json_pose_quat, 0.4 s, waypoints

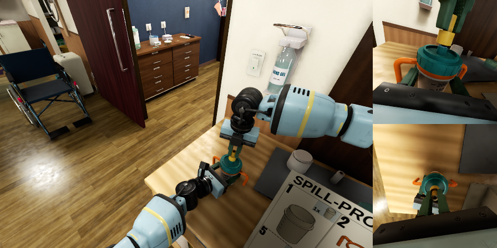R 532 -236 160, 0 1 -100, -55 -84 0, 13. L 534 -239 62, 45 -89 -11, -89 -46 1, 65. Base. Camera 155 -12 621, 77 -11 -63, -14 -99 0
{"right": {"position": [0.532, -0.236, 0.160], "rotation": [0.003, -0.958, 0.285, 0.001], "gripper": 0.013}, "left": {"position": [0.534, -0.239, 0.062], "rotation": [0.352, 0.636, -0.385, 0.569], "gripper": 0.065}, "base": [0.000, 0.000, 0.000]}

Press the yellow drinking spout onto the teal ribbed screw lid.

{"right": {"position": [0.532, -0.235, 0.150], "gripper": 0.008}, "left": {"gripper": 0.055}}
